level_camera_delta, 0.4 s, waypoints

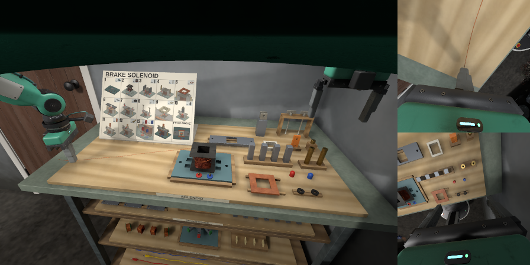R 354 193 422, 0 100 0, 98 0 -21, 110. L -444 400 503, 0 100 0, 18 0 -98, 0. Base. Camera 448, 0 50 86, 100 0 0

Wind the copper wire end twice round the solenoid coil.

R500500500500500500500 L483518483500501500500 B500500500
